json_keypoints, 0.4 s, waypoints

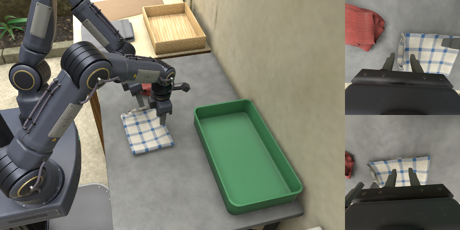R 491 46 892, -3 5 -100, 10 -99 -6, 33. L 430 167 885, 18 -5 -98, 9 -99 7, 43. Base. Camera 356 -705 1714, 16 67 -73, 97 -23 0
{"right": {"points": [494.6, 39.2, 1012.2, 488.6, 72.0, 893.9, 493.6, 19.5, 890.9]}, "left": {"points": [408.5, 173.3, 1003.1, 432.4, 136.0, 887.2, 426.7, 198.5, 883.0]}, "base": [0.0, 0.0, 0.000]}

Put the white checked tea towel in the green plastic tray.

{"right": {"points": [495.8, -35.9, 993.4, 491.5, 4.0, 876.1, 497.5, -57.3, 871.3]}, "left": {"points": [467.8, 167.5, 991.3, 477.1, 121.4, 875.8, 470.8, 188.6, 868.5]}}
